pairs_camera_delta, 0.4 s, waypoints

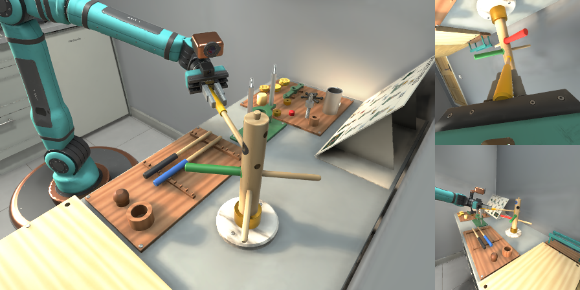R 1 -112 734, 32 72 -61, 95 -22 24, 18. Camera 580, -2 -79 -61

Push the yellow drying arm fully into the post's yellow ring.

position x=+6 y=+14 z=-15 rotation rx=-0.5 ry=-0.2 rz=-0.2 grip=-18
